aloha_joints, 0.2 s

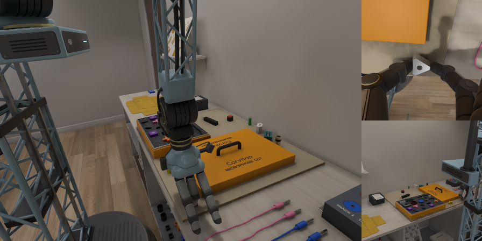R joints 44 70 8 118 42 -12 -3, 437 -275 793, 1 -2 -100, 19 -98 2, 30, tips 0 -28 176, 30 121 161, 0 25 178, -30 123 158. Torso joints 758. Base. Camera 353 -745 1242, 17 91 -39, 97 -22 -9
[0.766, 1.223, 0.138, 2.064, 0.726, -0.208, -0.052, 0.20, 0.000, -0.028, 0.176, 0.030, 0.121, 0.161, 0.000, 0.025, 0.178, -0.030, 0.123, 0.158, 0.758, 0.000, 0.000, 0.000]

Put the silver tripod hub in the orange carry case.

[0.762, 1.209, 0.137, 2.075, 0.729, -0.205, -0.050, 0.10, 0.000, -0.025, 0.175, 0.030, 0.119, 0.162, 0.000, 0.019, 0.177, -0.030, 0.116, 0.164, 0.758, 0.000, 0.000, 0.000]
